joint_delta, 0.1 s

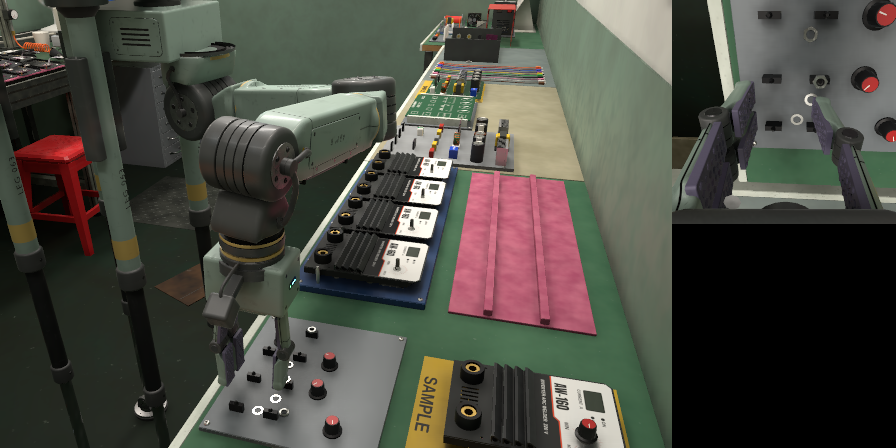R joints 16 97 84 83 80 96 -9, 521 -487 845, -5 0 -100, 100 -1 -5, 45. Torso joints 576. Base. Camera 735 -927 1264, -24 86 -45, 96 26 0

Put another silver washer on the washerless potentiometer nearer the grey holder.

R499494506504505493499500
